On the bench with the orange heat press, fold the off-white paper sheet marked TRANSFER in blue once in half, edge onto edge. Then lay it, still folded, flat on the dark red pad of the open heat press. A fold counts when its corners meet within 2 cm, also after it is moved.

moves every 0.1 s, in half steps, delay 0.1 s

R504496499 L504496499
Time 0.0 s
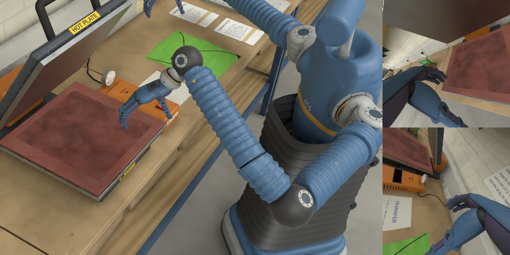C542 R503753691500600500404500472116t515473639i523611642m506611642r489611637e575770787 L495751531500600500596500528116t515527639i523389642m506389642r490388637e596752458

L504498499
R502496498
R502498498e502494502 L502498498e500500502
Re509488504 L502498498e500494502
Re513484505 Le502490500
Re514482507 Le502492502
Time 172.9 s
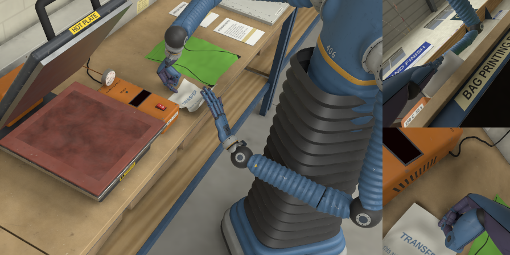C542 R519816649547584473427554541000t522547590i515542642m507534581r491531571e566755765 L546827624424528559509594467031t562380584i527340611m504328618r482337612e690834522

hold
hold
hold
Ri495525507 L496494503494500491500
L493494504490500482500
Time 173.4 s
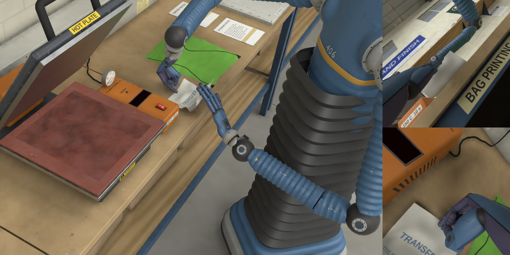C542 R519816649547584473427554541000t522547590i515542642m507534581r491531571e566755765 L545825624427537557517591462031t562380584i527340611m504328618r482337612e683831512

L493494504487500478500
L496498503487500476500
L500498502487500476500
L502498500487500478500
L502498498493502485500
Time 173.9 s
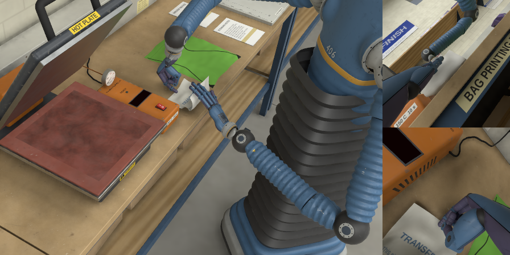C542 R519816649547584473427554541000t522547590i515542642m507534581r491531571e566755765 L544826625435556551533582453031t562380584i527340611m504328618r482337612e666821496

Ri496524507 L502498498497502495500
hold
hold
hold
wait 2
L500496500
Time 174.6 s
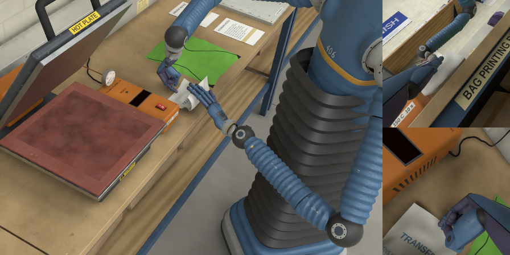C542 R519816649547584473427554541000t522547590i515542642m507534581r491531571e566755765 L544827625439562550538578450031t562380584i527340611m504328618r482337612e659816490

hold
hold
hold
Ri496523507 L502494500494500489500
L504492499489500478500
L502492498486500472500
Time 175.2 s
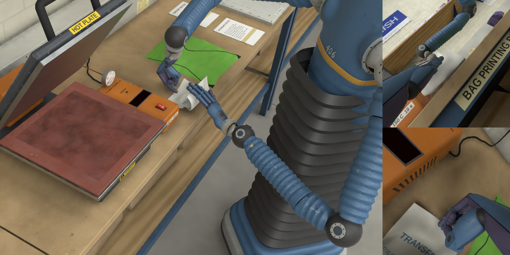C542 R519816649547584473427554541000t522547590i515542642m507534581r491531571e566755765 L544826625441564549540576448031t562380584i527340611m504328618r482337612e656814488

L504496497484500473500
L500494500484500473500
L500494500484500475500e407428477
L500494500490500484500
hold
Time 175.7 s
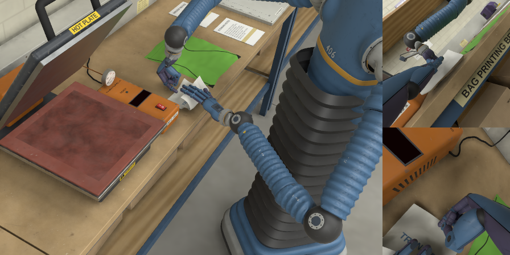C542 R519816649547584473427554541000t522547590i515541642m507534581r491531571e566755765 L545827625460584537557555439031t562380584i527340611m504328618r482337612e629794478

L502498500500502498500
hold
hold
L501498504496496493500
Ri496524507 L502500508490492484500
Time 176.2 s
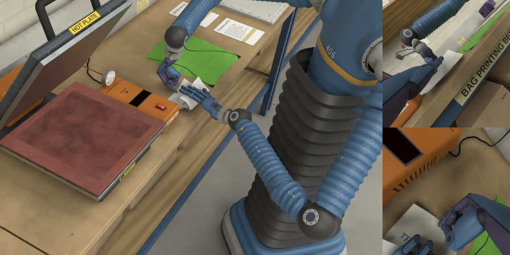C542 R519816649547584473427554541000t522547590i515541642m507534581r491531571e566755765 L545827625462585536559553438031t562380584i527340611m504328618r482337612e627793478

L502500510488490480500
L504500507488490480500
L507500505491494488500
L508500500495496495500
L510502498
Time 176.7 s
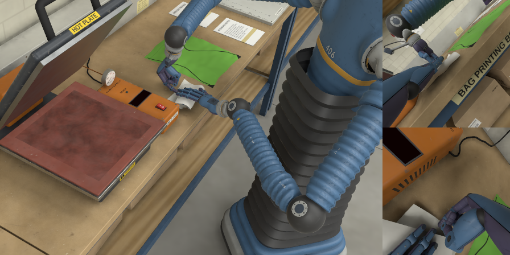C542 R519816649547584473427554541000t522547590i515541642m507534581r491531571e566755765 L546828626472593525570538439031t562380584i527340611m504328618r482337612e619790482

Ri495525507 L508502498498498500500
hold
hold
hold
L500498502
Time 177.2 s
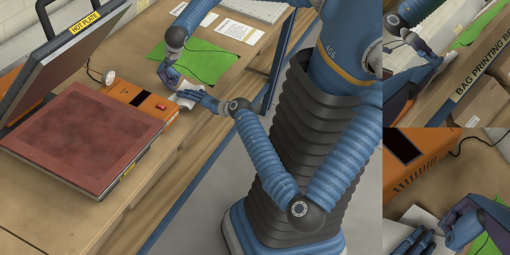C542 R519816649547584473427554541000t522547590i515541642m507534581r491531571e566755765 L547829626472593524570537439031t562380584i527340611m504328618r482337612e619791483

L497500505500500502500
L497500507503500504500
L498500509503500504500
L498500509503500504500
Ri495525507 L495500507
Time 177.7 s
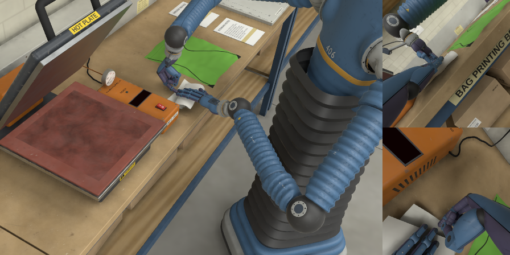C542 R519816649547584473427554541000t522547590i515542642m507534581r491531571e566755765 L546829628470592526570539440031t562380584i527340611m504328618r482337612e620793485

L497500507503500504500
Ri495526507 L497500507
hold
hold
hold
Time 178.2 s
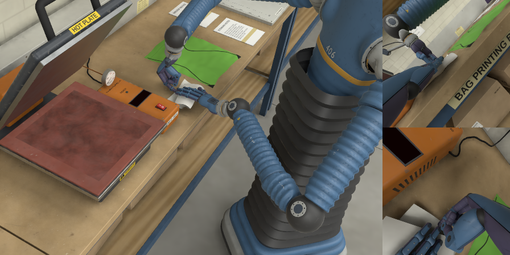C542 R519816649547584473427554541000t522547590i515542642m507534581r491531571e566755765 L545830630469591527569541440031t562380584i527340611m504328618r482337612e620795486

L506496499
L510494500497500496500
L512494499
L513494501497500496500
L514494499497500495500
L514492499497500495500e485486499
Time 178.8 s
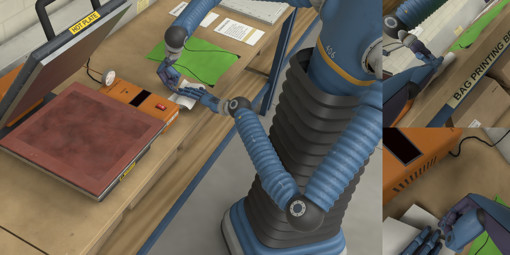C542 R519816649547584473427554541000t522547590i515542642m507534581r491531571e566755765 L547829630471593525570538440031t562380584i527340611m504328618r482337612e619794486

L514494499495500497500
L513494501495500497500
L513494501497500496500
L513494501497500496500
Ri495527507 L515494501497500496500
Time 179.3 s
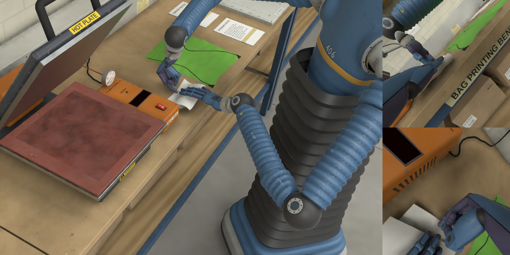C542 R519816649547584473427554541000t522547590i515542642m507534581r491531571e566755765 L550829630474594522571534438031t562380584i527340611m504328618r482337612e617792486

L515494501497500496500
L513496501
L513496501497500496500
L515496501
L513494501497500496500
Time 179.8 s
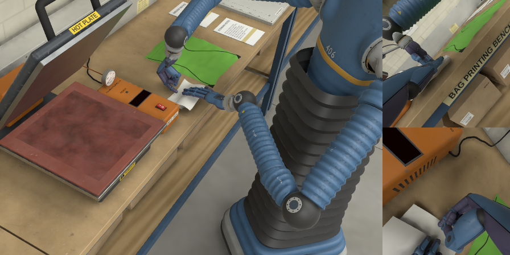C542 R519816649547584473427554541000t522547590i515542642m507534581r491531571e566755765 L554828630477596519572530438031t562380584i527340611m504328618r482337612e616791487

hold
hold
hold
L506498499
L510498498
